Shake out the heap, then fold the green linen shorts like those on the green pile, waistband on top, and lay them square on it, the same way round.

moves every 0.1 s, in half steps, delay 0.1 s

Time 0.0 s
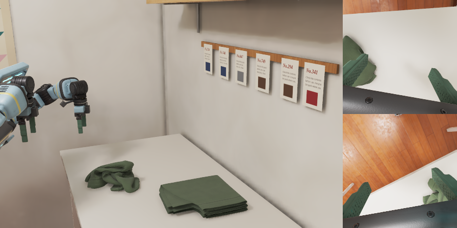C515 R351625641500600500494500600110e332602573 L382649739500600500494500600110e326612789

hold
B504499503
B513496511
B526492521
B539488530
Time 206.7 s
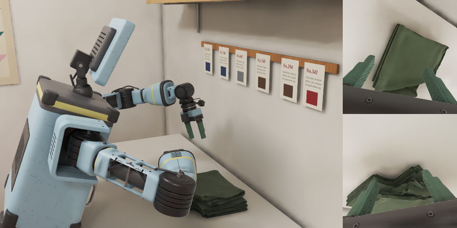C515 R502674585504590544402495519079e498616484 L526643674525595482548472417088e442604714

R502504499502498499500
hold
hold
R501490513494502500491
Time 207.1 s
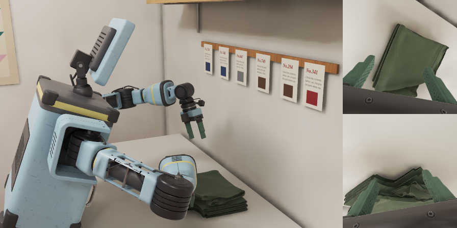C515 R503675585504588546401496515079e497616483 L526643674525595482548472417088e442604714

R503478527490504501477
R504472544486504499500e547486565
R504472553482504500485
R503476558479506500500
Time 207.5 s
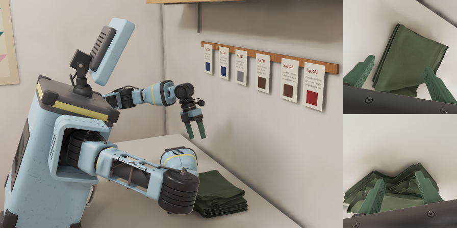C515 R503672590505591540402498517056e503615491 L526643674525595482548472417088e443604714

R503484558479506500490
R501494558480506502500
R499502557480504502492
R499514557480504502500
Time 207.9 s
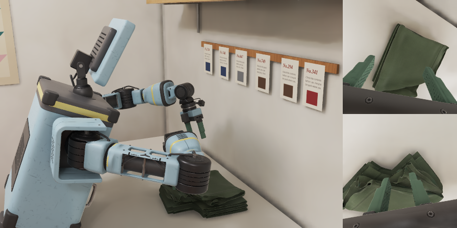C515 R503668603506597525402500522034e513612513 L526643674525595482548472417088e443604714

R499524554481504503496
R499526544484504503500
R498522531489504502500
R499512514
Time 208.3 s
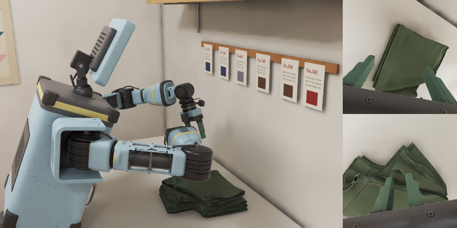C515 R503673615504599511403501525022e515613532 L526643674525595482548472417088e443604714

hold
hold
R500500500
hold
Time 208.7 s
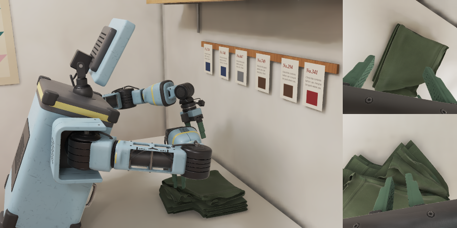C515 R503674616504600509403502526022e515614536 L526643674525595482548472417088e443604714

R500506500
R500510500
R500512500
R500510500
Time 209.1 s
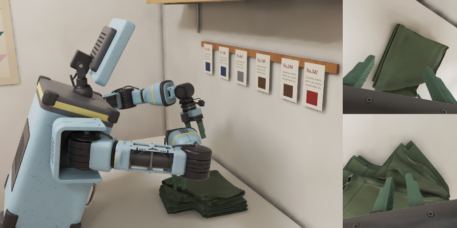C515 R503676616504600509403501526022e515614536 L526643674525595482548472417088e443604714

R500510500
R500510500
R500510500
R500512500
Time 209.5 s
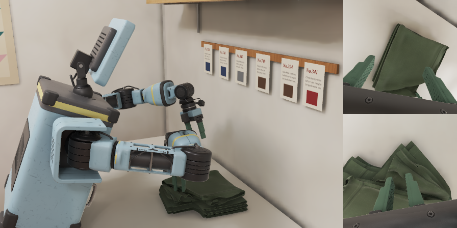C515 R503678616504600509403502526022e515616536 L526643674525595482548472417088e443604714

R500512500
R500512500500498500500
R500510500
R500510500
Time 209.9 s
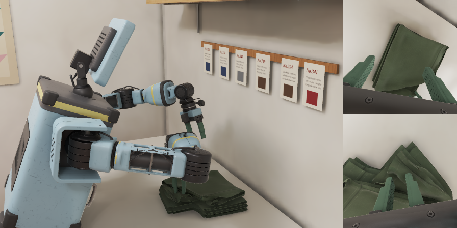C515 R503680616504600509403502525022e514617536 L526643674525595482548472417088e443604714

R500510500
R500512500
R500512500
R500510500
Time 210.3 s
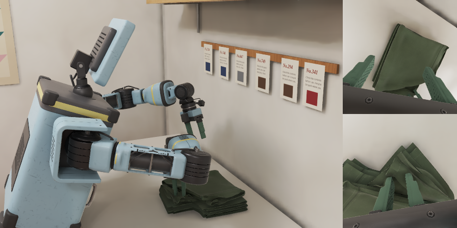C515 R503683616504600509403502525022e514618536 L526643674525595482548472417088e443604714

R498510501
R497512500
R499512498
R502512499
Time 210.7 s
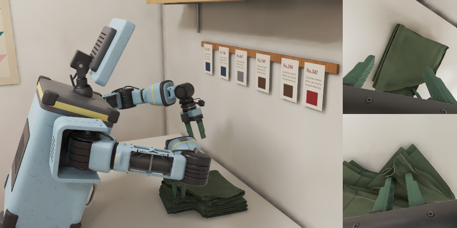C515 R503685616504600509403501525022e514619536 L526643674525595482548472417088e443604714

R500512500
R500512500
R500498500
hold
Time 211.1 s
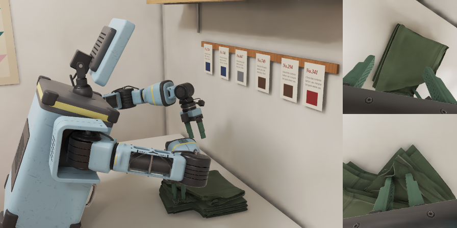C515 R502687616504600509403501525022e514621536 L526643674525595482548472417088e442604714

hold
hold
hold
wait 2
R500488500 L500498500
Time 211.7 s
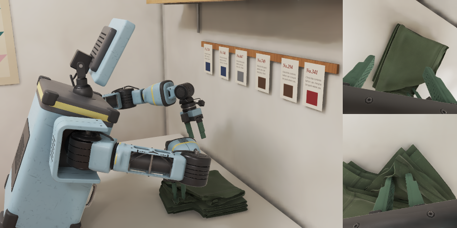C515 R503686616504600509403502525022e514620536 L526643674525595482548472417088e443604714

R500474500500500500503 L500496500500500500504
R500458500 L500494500
R499450498500500500504 L500492500500500500504
R499446498 L500490500
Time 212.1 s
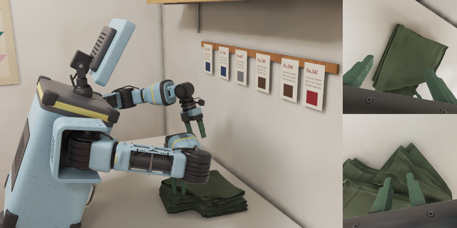C515 R502679616504600509403502525028e514617536 L526642674525595482548472417094e443604714

R499450498500500500503 L500492500
R497456500 L500492500
R496462498500502500504 L500492500500500500503
R494460500500504500500 L500492500
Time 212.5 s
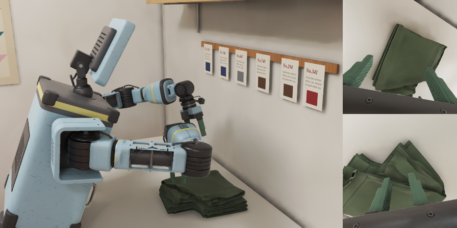C515 R502669616504599509403502525034e515612535 L526640674525595482548472417097e443603714

R494462500500506500504 L498492501
R492462499500506500500 L497492500
R490464501500508500505 L496492501500498500504
R489464499500510500500 L497492503
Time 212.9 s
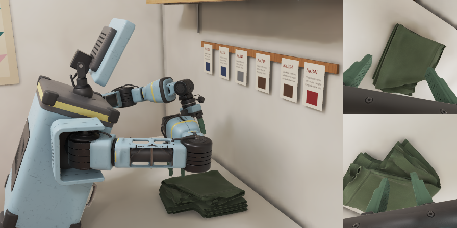C515 R500660616505599509404502529043e516608535 L525638674525595482548472417101e443602714

R487464501502512499505 L497492503
R486466502502514499500 L494492502500500497500
R484466500500516500507 L494492502
R483466502500518500500 L494492502500498500500
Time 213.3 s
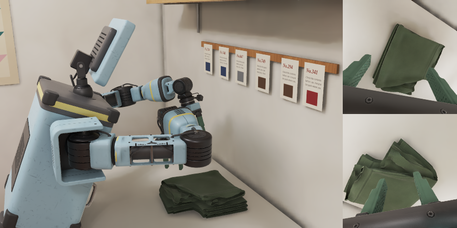C515 R498652616506599509408502539054e516604536 L524637674526595482548471417100e442602715

R482468500500520500506 L494492502500498500504
R479470500502520499500 L493494504
R479470500502522499508 L491494505499498498500
R479472500501524502500 L490492504
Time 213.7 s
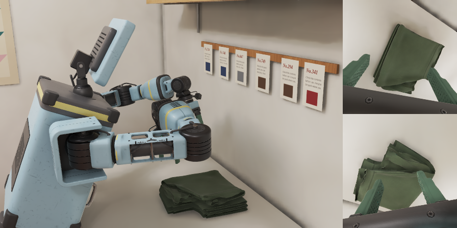C515 R493645616508599509415502552067e516600539 L523635675526595483549471418104e440601716

R476474503501526502508 L491494502502498499500
R476476503502526499500 L491494502502498499500
R474478501502528499508 L491492505500496497503
R473478503502530499500 L490492506
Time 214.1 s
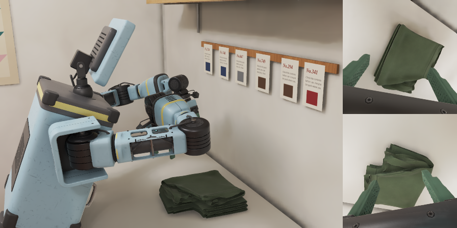C515 R488640616510599508427501568083e515596542 L521633676528595483550471419104e438601718

R470480502500530500510 L488492505499498498504
R470482502501532502500 L490494504499498498500
R470484502503534500509 L488494505
R469486501503536500500e491476524 L488494505502496499500
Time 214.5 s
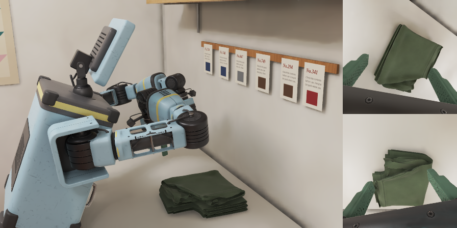C515 R482635617511599507446500584102e514592546 L518632677530594483552470420108e436601720

R467490502502534499505 L488492505
R473494503502528499500 L490494504499498498500
R480494502502520499500 L493496504499498498500
R492496499501512502500
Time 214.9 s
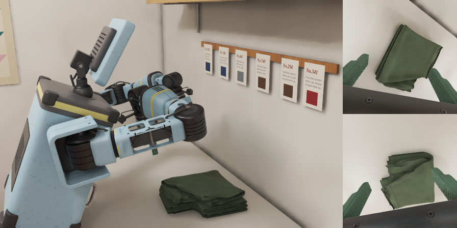C515 R475633617514599505466500594110e513588551 L516630678531594484553469421108e433600721

R497500500
hold
hold
hold
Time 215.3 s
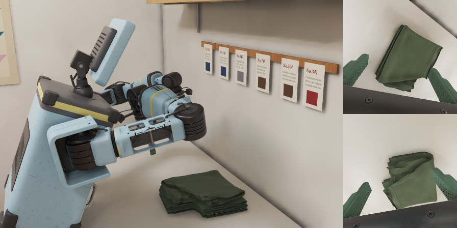C515 R474633617513599505470499595110e512587552 L516630678531594484553469421108e433600722

hold
hold
hold
hold
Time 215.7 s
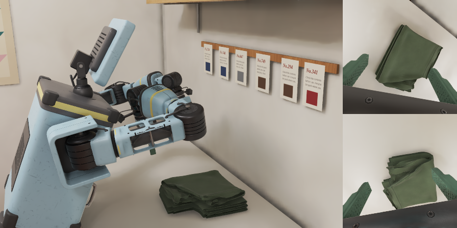C515 R474633617513599505470499595110e512587552 L516630678531594484553469421108e433600722

hold
hold
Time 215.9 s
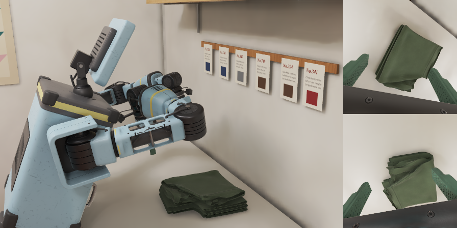C515 R474633617513599505470499595110e512587552 L516630678531594484553469421108e433600722

hold
hold
hold
hold
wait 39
done
